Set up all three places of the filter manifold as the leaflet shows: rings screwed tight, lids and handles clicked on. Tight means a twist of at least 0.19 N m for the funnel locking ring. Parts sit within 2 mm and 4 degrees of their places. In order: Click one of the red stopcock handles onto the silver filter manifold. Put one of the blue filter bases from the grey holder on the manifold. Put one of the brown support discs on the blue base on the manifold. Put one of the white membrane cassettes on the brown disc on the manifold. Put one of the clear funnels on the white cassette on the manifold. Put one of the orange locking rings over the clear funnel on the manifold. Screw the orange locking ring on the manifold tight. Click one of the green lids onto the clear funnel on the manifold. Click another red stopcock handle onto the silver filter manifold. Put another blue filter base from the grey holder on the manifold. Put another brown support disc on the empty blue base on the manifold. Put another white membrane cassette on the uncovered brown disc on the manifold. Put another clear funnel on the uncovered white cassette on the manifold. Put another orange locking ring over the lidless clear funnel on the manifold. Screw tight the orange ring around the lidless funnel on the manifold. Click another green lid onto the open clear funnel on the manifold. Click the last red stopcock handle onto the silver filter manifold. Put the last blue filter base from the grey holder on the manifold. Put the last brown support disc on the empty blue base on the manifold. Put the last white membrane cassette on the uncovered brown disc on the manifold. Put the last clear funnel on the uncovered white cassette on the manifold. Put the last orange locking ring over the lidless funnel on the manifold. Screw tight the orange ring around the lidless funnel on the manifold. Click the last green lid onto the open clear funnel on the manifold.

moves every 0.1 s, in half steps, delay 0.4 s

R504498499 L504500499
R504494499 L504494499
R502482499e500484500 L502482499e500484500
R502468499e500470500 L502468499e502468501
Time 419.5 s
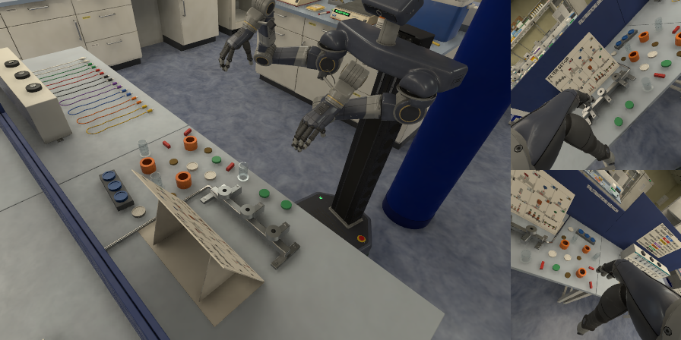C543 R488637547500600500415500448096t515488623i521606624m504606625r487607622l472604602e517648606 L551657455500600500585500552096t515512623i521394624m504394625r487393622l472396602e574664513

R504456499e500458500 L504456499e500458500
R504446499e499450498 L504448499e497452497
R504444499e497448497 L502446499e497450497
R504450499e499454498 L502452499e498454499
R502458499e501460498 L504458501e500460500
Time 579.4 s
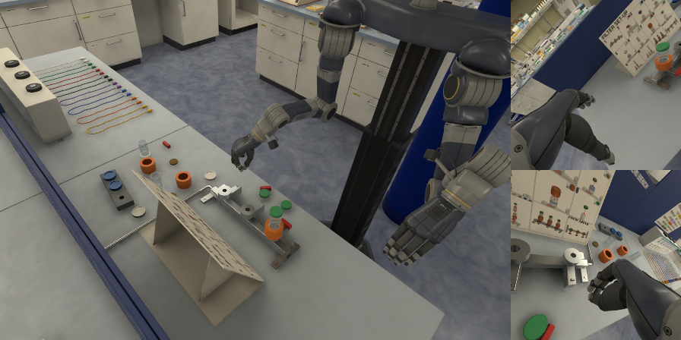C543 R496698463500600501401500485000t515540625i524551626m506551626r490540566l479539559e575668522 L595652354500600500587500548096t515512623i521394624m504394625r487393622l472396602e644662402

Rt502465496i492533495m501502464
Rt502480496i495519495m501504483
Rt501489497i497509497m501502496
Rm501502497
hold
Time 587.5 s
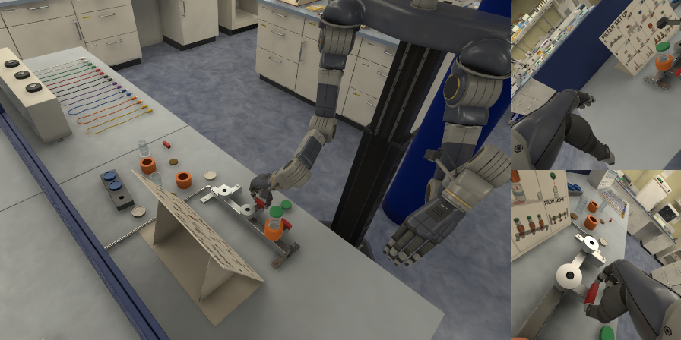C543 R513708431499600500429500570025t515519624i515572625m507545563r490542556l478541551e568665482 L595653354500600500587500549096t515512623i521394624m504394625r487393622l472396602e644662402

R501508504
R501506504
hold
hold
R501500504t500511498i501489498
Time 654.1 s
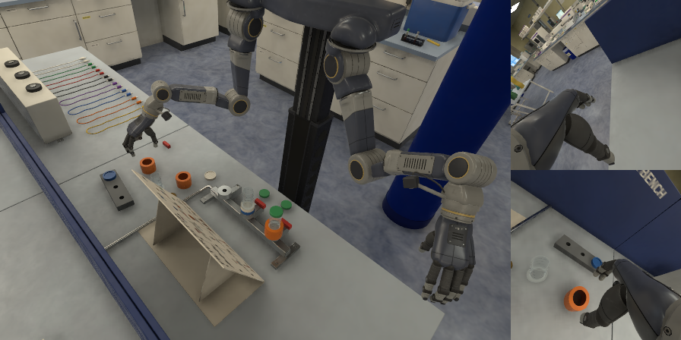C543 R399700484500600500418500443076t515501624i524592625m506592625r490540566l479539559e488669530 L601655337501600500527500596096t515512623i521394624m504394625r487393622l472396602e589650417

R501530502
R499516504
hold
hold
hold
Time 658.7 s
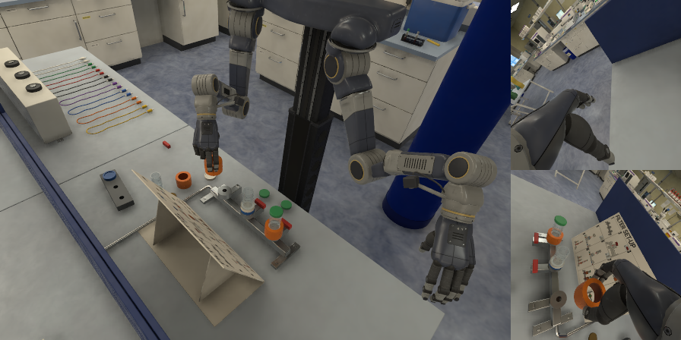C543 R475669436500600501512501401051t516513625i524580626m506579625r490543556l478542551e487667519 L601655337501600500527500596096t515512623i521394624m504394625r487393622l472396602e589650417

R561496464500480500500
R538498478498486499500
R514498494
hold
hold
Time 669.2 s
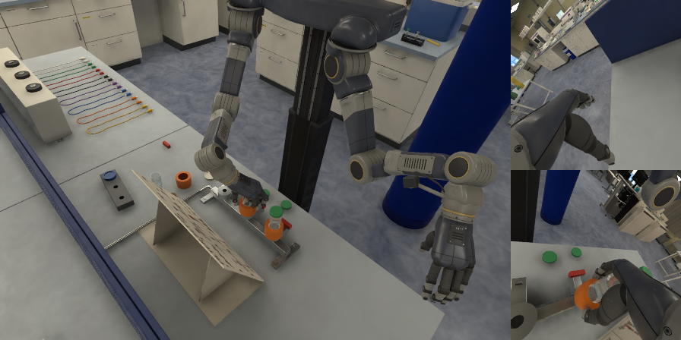C543 R502698420500600500600500502062t515508624i524585626m506585626r490540566l478539560e480651491 L601655337501600500527500596096t515512623i521394624m504394625r487393622l472396602e589650418

Rt501500500i500490500m500495500
Rt500503500i500500499m500498499
Rt500510499i499498499m500496498r500501498l500500498
Rt501516498i499496499m500494498r500500497l501500497
Rt501516498i499494499m500493498r500500497
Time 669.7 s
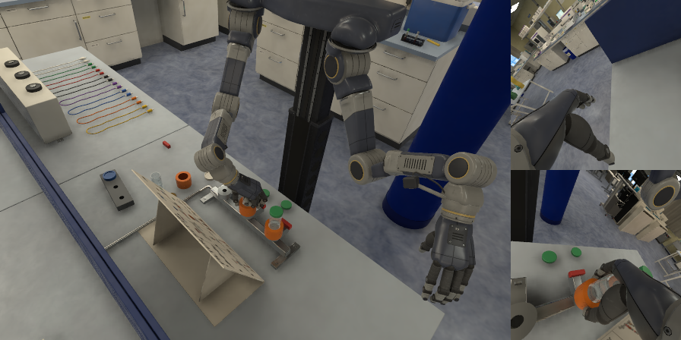C543 R502698419500600500600500501053t515512625i524579626m506579626r490540566l478539560e480651491 L601655337501600500527500596096t515512623i521394624m504394625r487393622l472396602e589650418

R501498504500502500500t501516498i500492499m500491498r500500497l501501497
R501498502500530500500t501515498r500500497
R501498502500570500500r500500497l500500498
R501498502498594499500r500500497l500500498e532556581
R501498502498600499500
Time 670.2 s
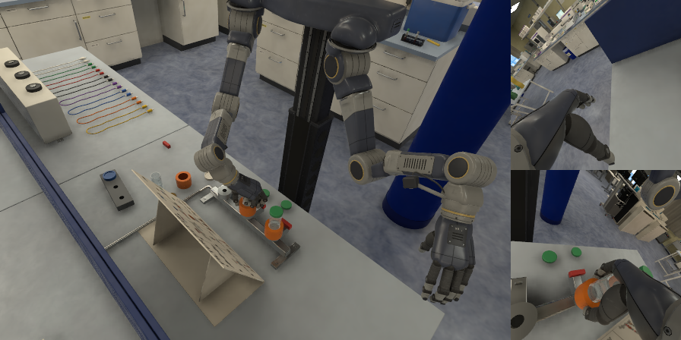C543 R502698419500600500600500501052t515513624i523579625m506580625r490540563l479539557e480651491 L600655337501600500527500596096t515512623i521394624m504394625r487393622l472396602e589650418

R499500502500602500500r500501498l500501498
R499500502500602500500
R499498502499600502500
R499498502499596502500r499501498l500501499
R499500504500596500500
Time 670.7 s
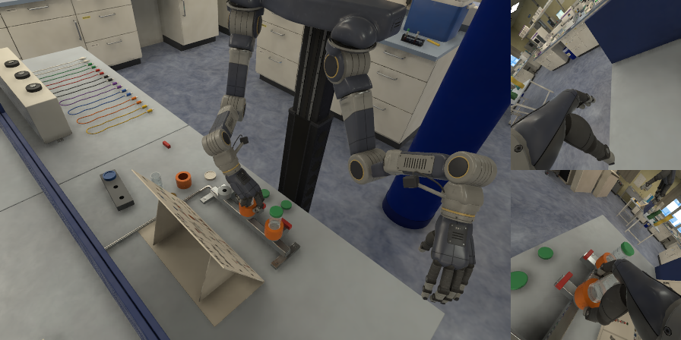C543 R502698419500600500568500427051t514513624i524579625m507579625r491540558l479540553e487664511 L601655337501600500527500596096t515512623i521394624m504394625r487393622l472396602e589650418

R499500504500596500500
R499500504499596502500t502515498r500502499
R499498504499600502500
R499498504500602500500
R499498502500602500500
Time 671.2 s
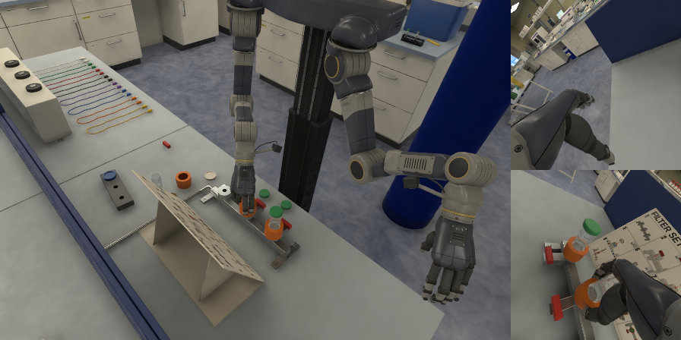C543 R502698419501600500491500400051t515513624i524579625m507579625r490542556l478541551e493667520 L601655337501600500527500596096t515512623i521394624m504394625r487393622l472396602e589650418

R499498502499602502500
R499498504499600502500
R499498504500600500500
R497498503500600500500
R499498504500578500500
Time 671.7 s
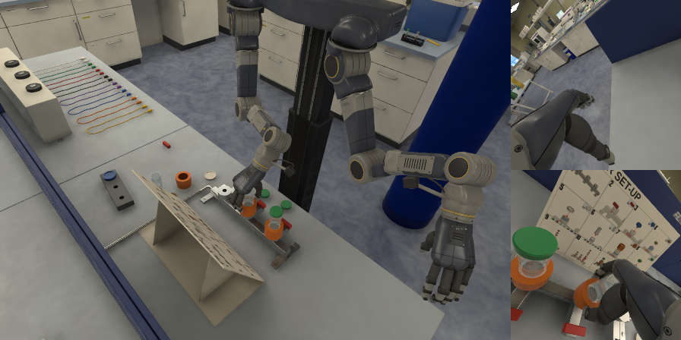C543 R502698419500600500414500449052t516512624i524579625m507579625r490543556l478541551e499663509 L601655337501600500527500596096t515512623i521394624m504394625r487393622l472396602e589650418

R501498504500536500500
R499496504500508500500
hold
hold
Rt500508500i499497500m500496500
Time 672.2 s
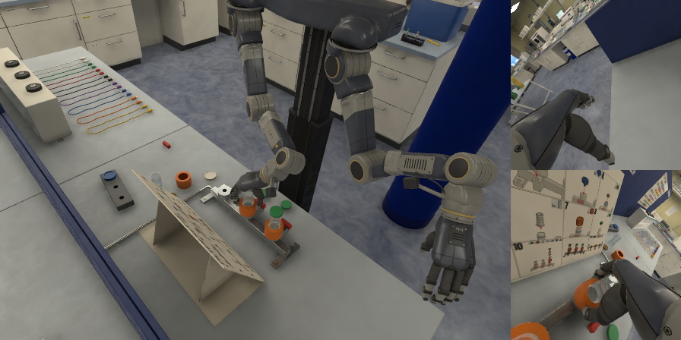C543 R502699419500600500404500529051t515512624i524578625m507579625r490543556l478541551e510649489 L601655337501600500527500596096t515512623i521394624m504394625r487393622l472396602e589650418

Rt499500500i500499500m500500501
Rt500499500i500501500m500501500
Rt500498500i500503500m500503499
Rt500497500i500504500m500504499
Rt500496500i500506500m500505500r500499502l500499502
Rt500498500r500496503l500499504
Rt500501500r500499505l500499503
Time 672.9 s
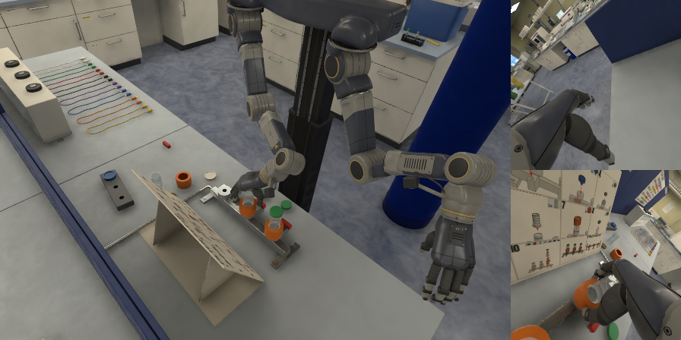C543 R502698420500600500405500530055t515510624i524579625m507580626r490543556l478541551e510648488 L601655337501600500527500596096t515512623i521394624m504394625r487393622l472396602e589650418

R501500502500478500500r500499503l501499505
R499500502500438500500m499501500r500501505
R499500504501408498500l501499504
R498500506501400498500l500500502
R501500504498400499500r500500502l500500501
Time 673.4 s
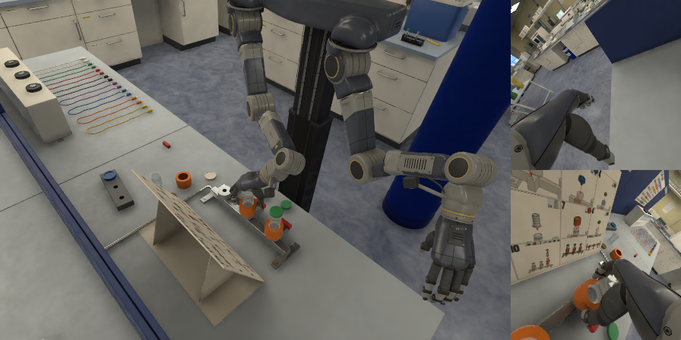C543 R502698419500600500404500528063t515507624i524586625m507585625r490541560l478540555e510649489 L601655337501600500527500596096t515512623i521394624m504394625r487393622l472396602e589650418

R501500502498400499500
R501498502500400500500r500499501
R501498502500400500500r500499501
R501500502498400499500
R499500502498402499500
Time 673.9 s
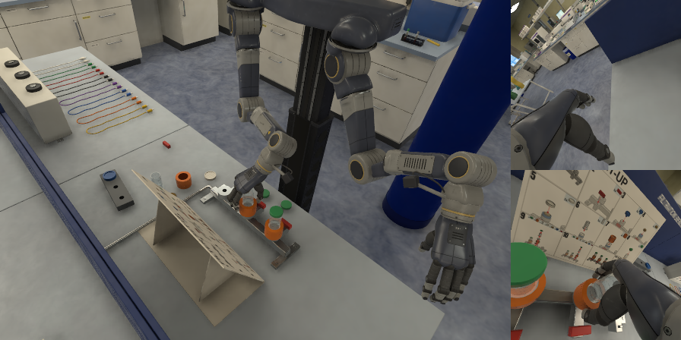C543 R502698419501600500412501453063t515508624i524586625m506586625r490541564l478539559e501662506 L601655337501600500527500596096t515512623i521394624m504394625r487393622l472396602e589650418

R499498502500404500500
R499498502501404498500
R500498500501404498500
R499500502501402498500e478484447
R499498502501400498500
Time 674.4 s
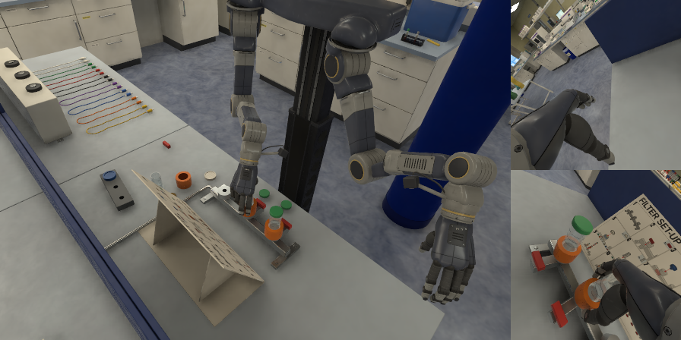C543 R502698420500600500488500401063t515508624i524586625m506586625r490540566l479539559e493667520 L601655337501600500527500596096t515512623i521394624m504394625r487393622l472396602e589650418

R501498502501398498500
R499498504501398498500
R499498504501400498500
R499496504501416498500
R499496504501454498500
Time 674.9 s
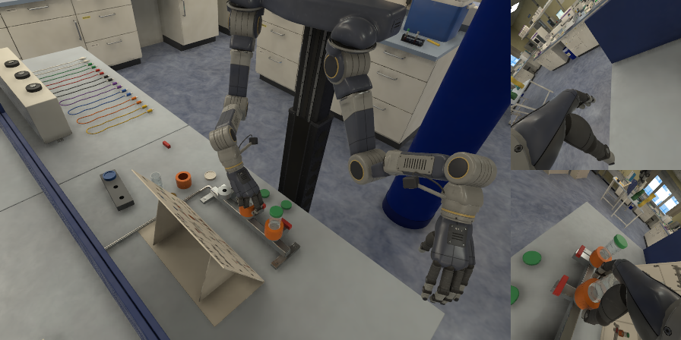C543 R502698419499600500578501438063t515508624i524586625m506586625r490540566l479539559e485661505 L601655337501600500527500596096t515512623i521394624m504394625r487393622l472396602e589650418

hold
R501498504
hold
Rt500507500i499493500m500493500
Rt500512500i499488500m500488500
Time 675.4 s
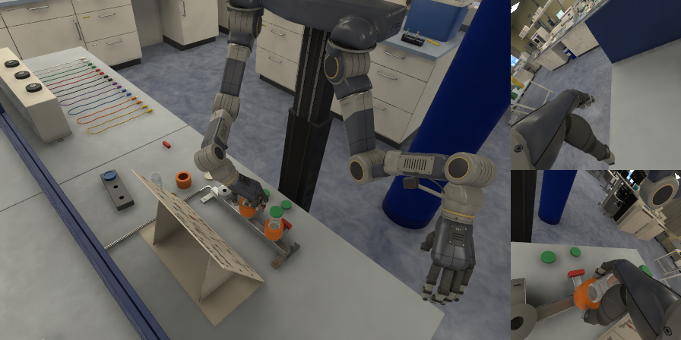C543 R502698419500600500600500501063t515508624i524586625m506586625r490540566l479539559e480651491 L601655337501600500527500596096t515512623i521394624m504394625r487393622l472396602e589650418

Rt500501500i500499500m500499500
Rt500505500i500501500m500500499r500500499
Rt500511499i500498500m500498499r500500497l500500497
Rt500515499i499494500m500495499l501500497
Rm500495499r500500497
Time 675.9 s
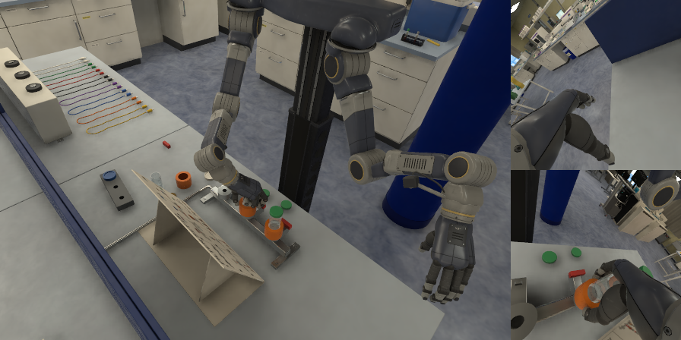C543 R502698419500600501600500501053t516512625i524580625m506580626r490540566l479539559e480651491 L601655337501600500527500596096t515512623i521394624m504394625r487393622l472396602e589650418

Rt500515498i499492499m500492499r500500497l501501498
R503498503499516502500l501500498
R501500502499554502500r500500497l500500498
R501500502498588499500t501516498l500500498
R499500502498600499500r500501497l500500498
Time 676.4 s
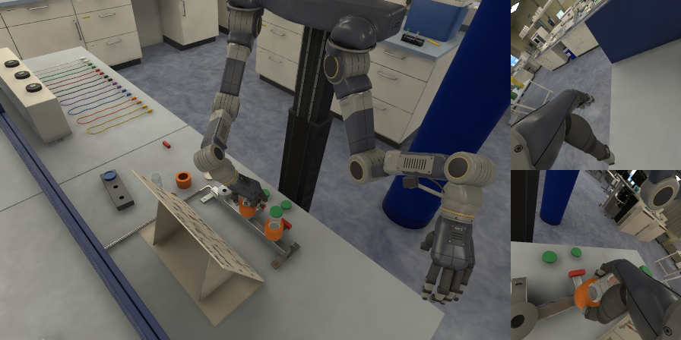C543 R502698419500600501600500501052t516514625i523580626m506581625r490540562l479540556e480651491 L600655337501600500527500596096t515512623i521394624m504394625r487393622l472396602e589650418

R499500502500602500500
R499500502500602500500l500501498
R499500502499602502500r499501498
R499500502499598502500
R499500502499596502500
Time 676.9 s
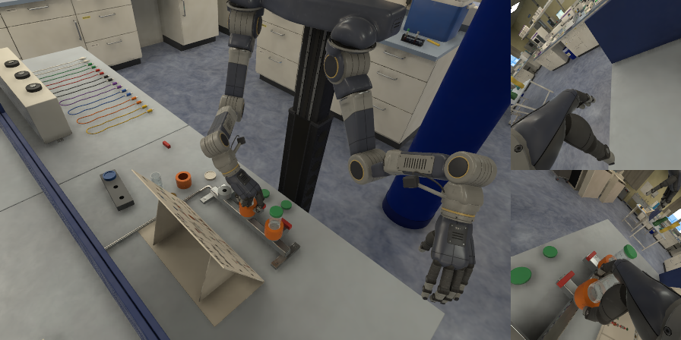C543 R502698419500600500580500440051t515513625i524579625m506580625r491541558l479540553e484661505 L601655337501600500527500596096t515512623i521394624m504394625r487393622l472396602e589650418

R497500503500596500500r500502499l500501499
R497500503500598500500
R497500503499600502500
R497500503499600502500
R497500503500602500500
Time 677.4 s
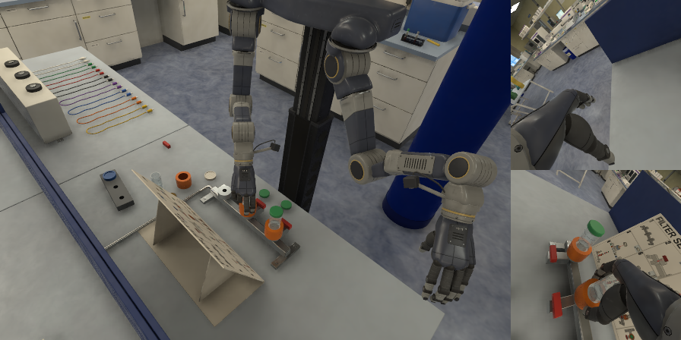C543 R502698419500600500490500401051t515513625i524579625m506580625r490542556l478541551e493667520 L601655337501600500527500596096t515512623i521394624m504394625r487393622l472396602e589650417

R497500503500602500500
R497498503500602500500
R497498503500602500500
R497500503500600500500
R498498506502590501500
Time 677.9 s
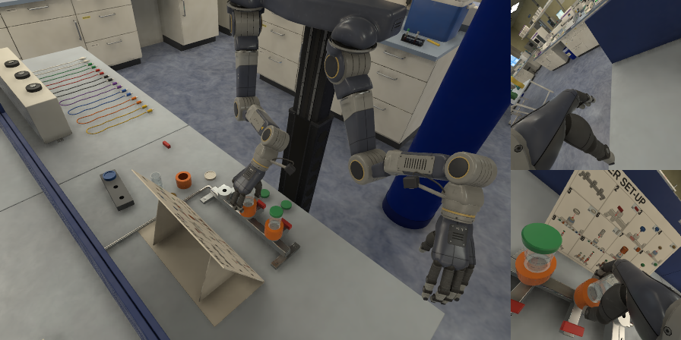C543 R502699419500600500413500451051t516513625i524579625m506580625r490543555l478542550e500663507 L601655337501600500527500596096t515512623i521394624m504394625r487393622l472396602e589650418

R498498506502554501500
R498498506500518500500
hold
hold
R501498504500500500500
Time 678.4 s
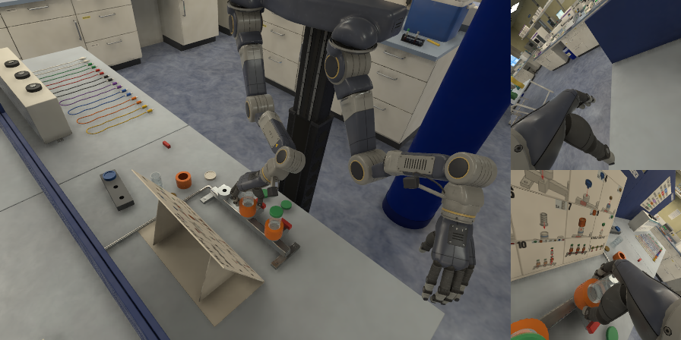C543 R502699419499600500404499529051t516513625i524579625m506579625r490543555l478542550e510648488 L601655337501600500527500596096t515512623i521394624m504394625r487393622l472396602e589651418

hold
R499498504
hold
R501498504500500500500
hold
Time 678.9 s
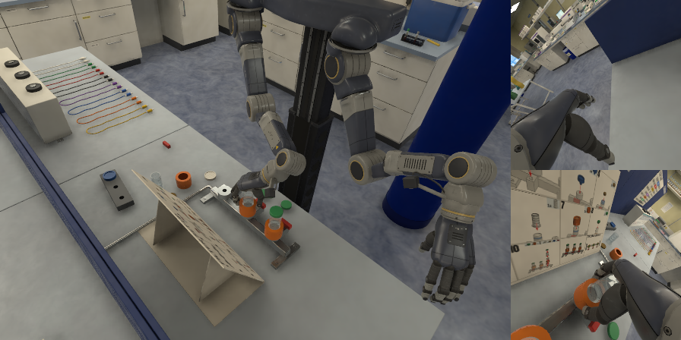C543 R502699419499600500405499531051t517513625i524579625m506579625r490543555l478542550e510648488 L601655337501600500527500596096t515512623i521394624m504394625r487393622l472396602e589651418

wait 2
Rt499515498i500495499m500494498
Rt500507500i500498500m500497500
Rt500499500i499500500m500501500
Rt500498500i499502500m500502500
Rt500497500i500503500m500503500
Rt500496500i500504500m500504500
Rt499496500i500504500m500504500r500499502l500499501
Rt499498500r500498506l501498505
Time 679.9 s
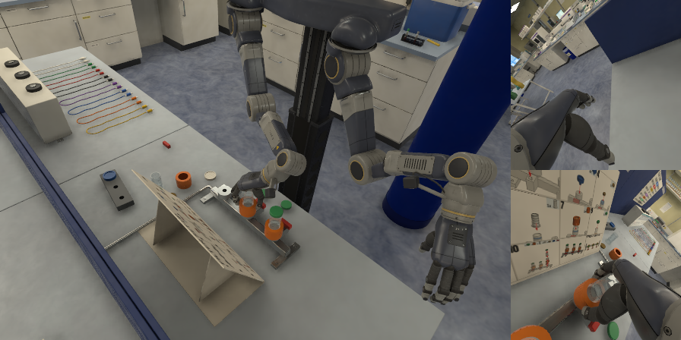C543 R502698419499600500405499531054t517512625i524580625m506581626r490543555l478542550e511648488 L601655337501600500527500596096t515512623i521394624m504394625r487393622l472396602e589650418

Rt499500500r500499504l500499504
R498500501499470498500r500497504l500500504
R498500501499432498500t499501500r500498504l500499504
R499500504501412498500l501499504
R499498504500404500500
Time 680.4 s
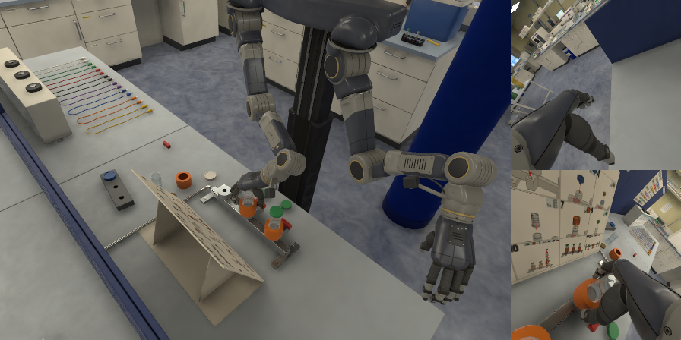C543 R502698420499600500405499531063t516507625i524585625m506586626r490542559l478540554e510648488 L601655337501600500527500596096t515512623i521394624m504394625r487393622l472396602e589650418

R499498504500400500500r500500502
R501500502500400500500l500500501
R502500501500400500500r500501501
R501498502498400499500r500501501
R501498504498400499500
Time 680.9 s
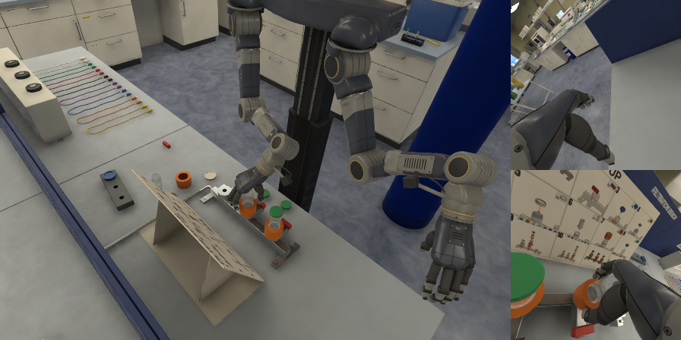C543 R502698419500600501412500452063t515508625i524585625m506586626r490539564l479539559e500662506 L601655337501600500527500596096t515512623i521394624m504394625r487393622l472396602e589650418

R499500504500402500500
R499500502501404498500
R500498500499404498500
R500498500499404498500
R499500502501402498500
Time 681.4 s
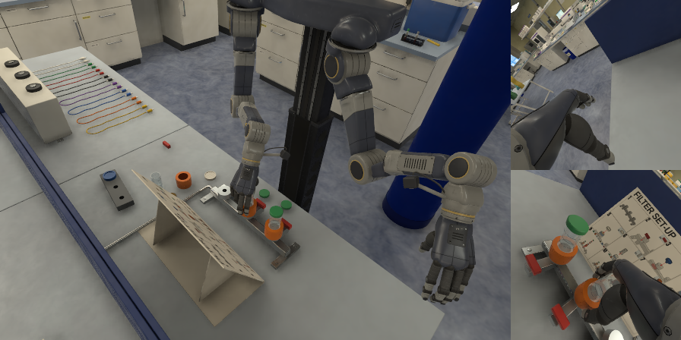C543 R502698420500600501479501402063t515508625i524585625m506586626r490540566l478539560e493667519 L601655337501600500527500596096t515512623i521394624m504394625r487393622l472396602e589650418

R499498504501400498500
R499498504501398498500
R501498504500398500500
R501498502500400500500
R499496504501416498500
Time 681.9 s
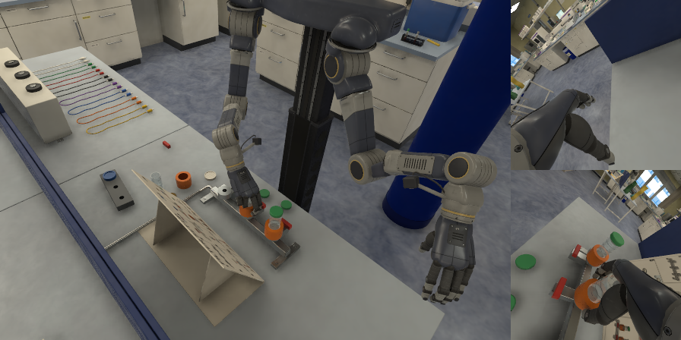C543 R502699419500600500565500424063t515508625i524585625m506586626r490540566l478539560e487665514 L601655337501600500527500596096t515512623i521394624m504394625r487393622l472396602e589650418

R499496504501454498500
hold
hold
hold
hold
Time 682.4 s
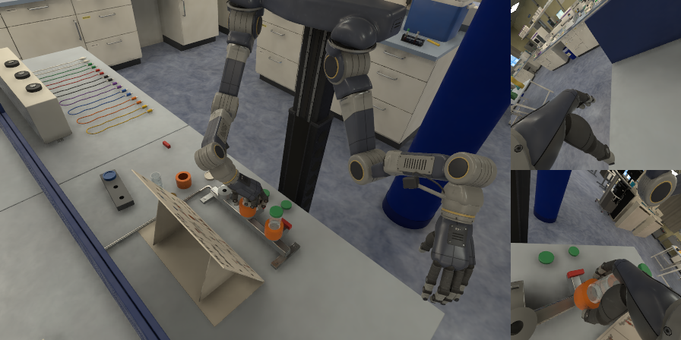C543 R502698419500600500600500501063t515508625i524585625m506586626r490540566l478539560e479651491 L601655337501600500527500596096t515512623i521394624m504394625r487393622l472396602e589650418

hold
Rt500505500i500493500m500493500
Rt500511500i500488500m500488500
Rt500511500m500489500
Rt500500499i500499500m500499500
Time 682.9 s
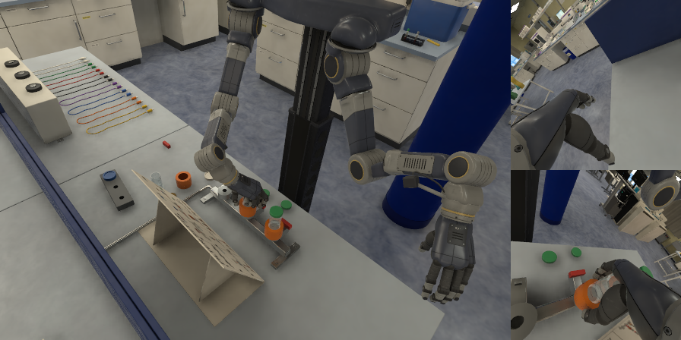C543 R502698420500600500600500501063t515508625i524585625m506586626r490540566l478539560e479651491 L601655337501600500527500596096t515512623i521394624m504394625r487393622l472396602e589650418

R499498504t500506499i500498499m500498498r500500499l501500499
Rt501512499i499496499m500495498r500500497l501500497
Rt501515498i499493499m500493498
Rt501514499r500500497l501500497
R501498504500516500500t501515498i499491499m500491498r500500497
R501498502500554500500r500500497l500500498
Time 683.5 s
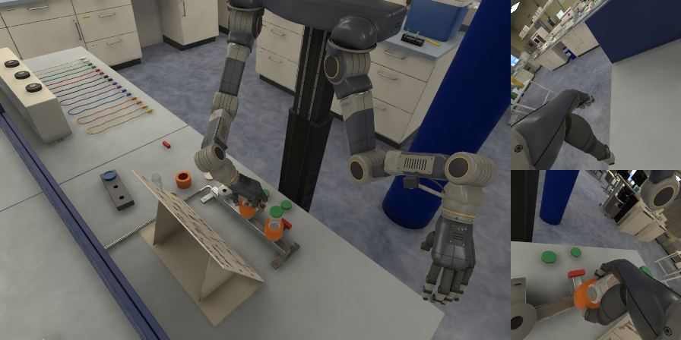C543 R502698419500600500600500501052t515512624i524579625m506580625r490540565l479539558e479651491 L601655337501600500527500596096t515512623i521394624m504394625r487393622l472396602e589650418

R499498502499588502500r500500497l500500498
R499498504499600502500
R499498504500600500500i499492499r500501497l500501498
R499500502500600500500
R499500502500600500500
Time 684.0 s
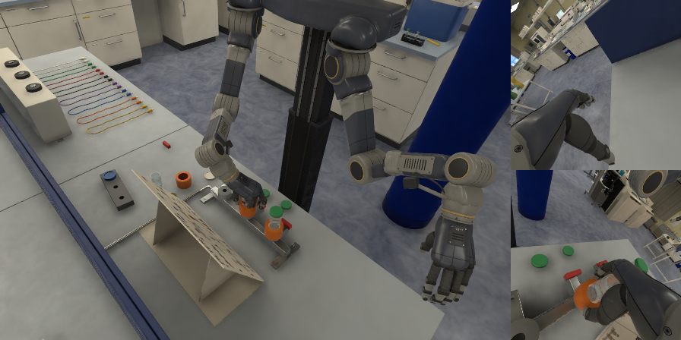C543 R502698419500600500594500465051t515512624i524578625m506579625r490540560l479539555e481658501 L601655337501600500527500596096t515512623i521394624m504394625r487393622l472396602e589650418

R499498504499598502500r499501499l500501499
R499500504499596502500
R499500504499596502500
R499498504499596502500r500501499l500501499
R499500504501598502500e529492467
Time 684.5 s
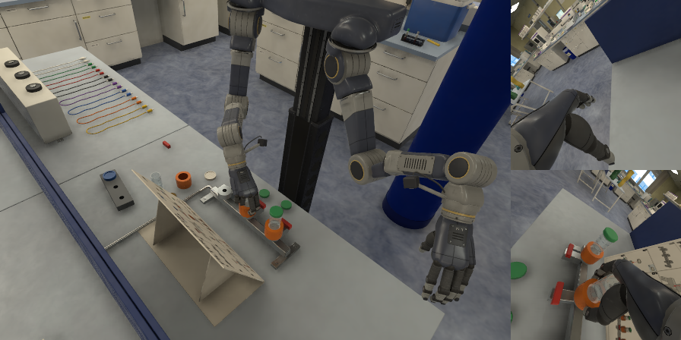C543 R502698419501600500526500403051t515513624i524579625m506579625r490541557l479541552e489667519 L601655337501600500527500596096t515512623i521394624m504394625r487393622l472396602e589650418

R499500504502602501500
R499498504500602500500
R499498504499600502500
R499498504502600501500
R499498504500602500500
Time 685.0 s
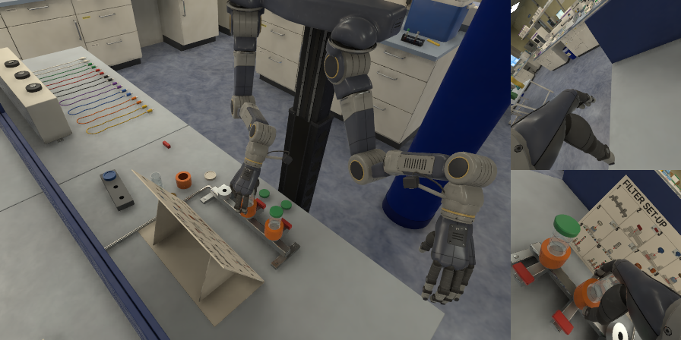C543 R502699419500600500446500416051t516513624i524579625m507579625r490542556l478542551e494667517 L601655337501600500527500596096t515512623i521394624m504394625r487393622l472396602e589650418

R499498504500602500500
R501498504500590500500
R501496504500552500500
R501496504500518500500
hold
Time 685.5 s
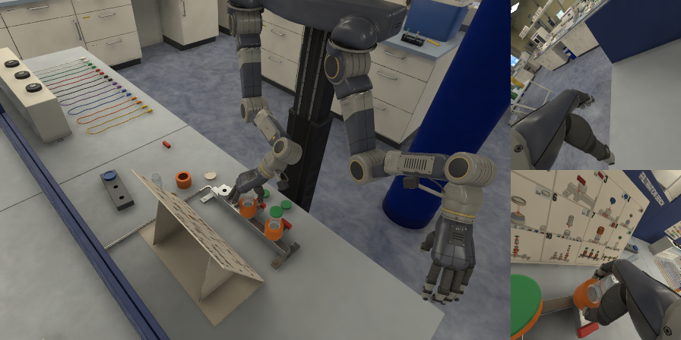C543 R502699419500600500400500497051t515512624i524578625m506578625r490542556l478542551e505657498 L601655337501600500527500596096t515512623i521394624m504394625r487393622l472396602e589650418

hold
Rt501511499i499495499m500495499
Rt500503500i500498500m500498500
Rt500499500i500501500m500501500
Rt500498500i500502500m500502500
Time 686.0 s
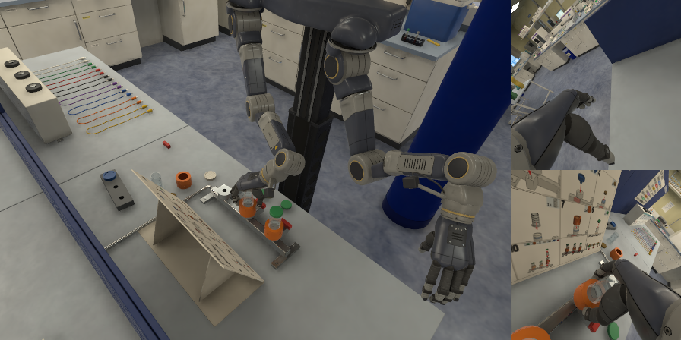C543 R502699420500600500405500530051t515512624i524578625m506578625r490542556l478542551e510648488 L600655337501600500527500596096t515512623i521394624m504394625r487393622l472396602e589651418

Rt500497500i500503500m500503500
Rt500496500i500505500m500505500
Rt500498500r500498503l500500503
Rr500498506l501498505
R499500502500490500500r500499505l501498506
R498500501500452500500r500500503
R499500504500416500500t500501500r500500502
R500500506500402500500r500500502l500500502
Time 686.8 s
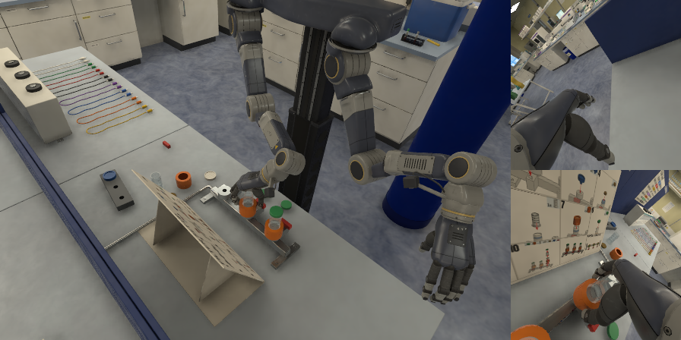C543 R502698420500600500405500530062t515507624i524584625m507584625r490542557l478542552e510648488 L601655337501600500527500596096t515512623i521394624m504394625r487393622l472396602e589650418

R501498504500400500500r500500502
R501500502500400500500r500500502
R499500502500400500500r500500502l500499501
R499500502501400498500
R501498502499400498500
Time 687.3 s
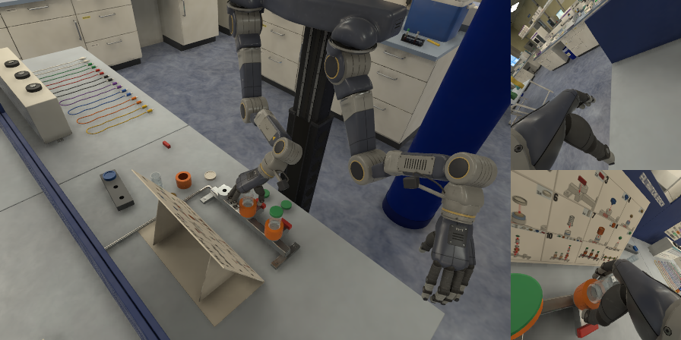C543 R502699419500600500403500477062t515508624i524585625m506585625r490540563l479540558e504659500 L601655337500600500527500596096t515512623i521394624m504394625r487393622l472396602e589651418

R501498502498402499500
R499498502498404499500
R499500502499404498500
R499500502501404498500
R500498500500402500500
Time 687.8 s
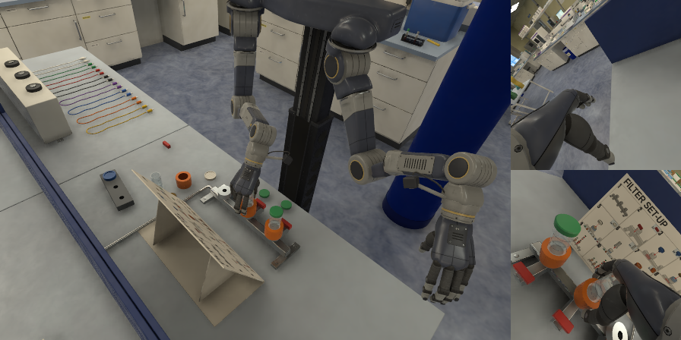C543 R502699419500600501471501404062t515508624i524585625m506585625r490540566l478539560e493667520 L601655337501600500527500596096t515512623i521394624m504394625r487393622l472396602e589650417

R500498500501400498500
R501498504501400498500
R501498504501400498500
R499498504501398498500
R499496504501404498500
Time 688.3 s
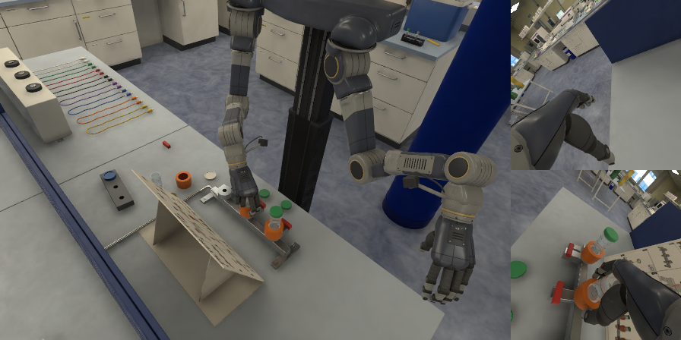C543 R502699419499600500559501419062t515508624i524585625m506585625r490540566l478539560e486664511 L601655337501600500527500596096t515512623i521394624m504394625r487393622l472396602e589650417

R499496504501438498500
hold
R501498504500496500500
hold
Rt500504500i499496500m500497500
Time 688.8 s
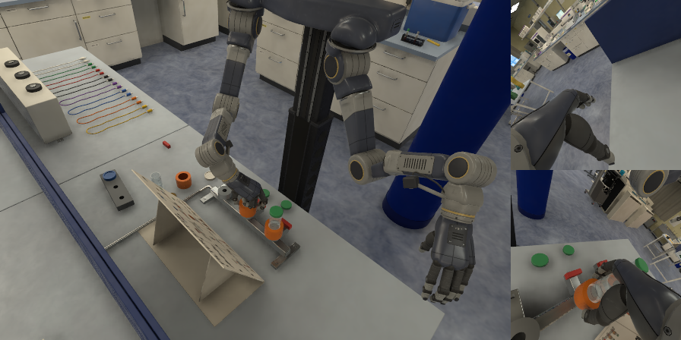C543 R502699419500600500600500491062t515508624i524585625m506585625r490540566l478539560e479653494 L601655337501600500527500596096t515512623i521394624m504394625r487393622l472396602e589650418

Rt500512500i499488500m500488500
Rt500505500i500498500m500498499
Rt500508500i500498500m500498499r500500498l501500498
Rt500514499i499496500m500497499r500500497
Ri499494499m500495499r500500497l501501497
